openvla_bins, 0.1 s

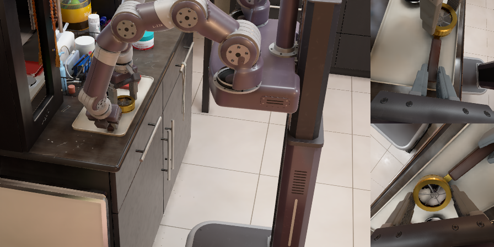R -207 -78 2070, -2 82 57, -71 39 -59, 75. L -236 0 1971, 13 34 93, 97 13 -18, 21. Base. Camera 1164, 2 -82 -58

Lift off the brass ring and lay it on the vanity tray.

127 128 128 130 94 105 175 128 128 128 128 128 128 0 128 128 128
